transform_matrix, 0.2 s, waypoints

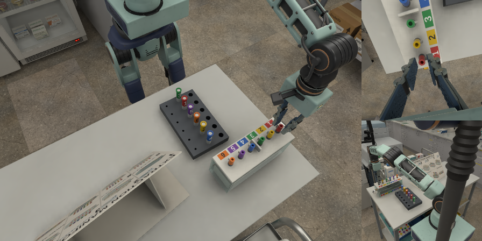R 692 100 155, 0 1 -100, -100 -3 0, 25. Base. Camera 839 -354 792, -43 28 -86, 54 84 0
matrix: 0.025 -1.000 -0.001 0.692 -1.000 -0.025 0.008 0.100 -0.008 0.000 -1.000 0.155; gripper: 0.025
base: 0.000 0.000 0.000

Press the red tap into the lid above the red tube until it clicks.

matrix: 0.024 -1.000 -0.002 0.691 -1.000 -0.024 0.008 0.098 -0.008 0.001 -1.000 0.159; gripper: 0.034
base: -0.001 0.000 0.000
